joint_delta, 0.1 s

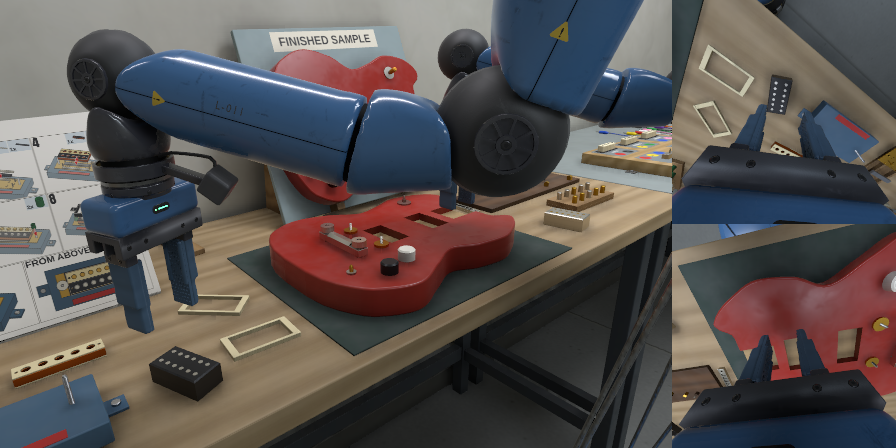R joints -27 2 106 1 -108 37, 405 -48 97, 0 1 -100, 17 99 1, 36. L joints 33 13 93 0 -106 -19, 446 451 103, 0 0 -100, -24 97 0, 48. Torso joints 805. Base. Camera 13 624 340, 67 -66 -35, -71 -70 -5

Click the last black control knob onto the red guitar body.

R580479523496496419500 B500500500
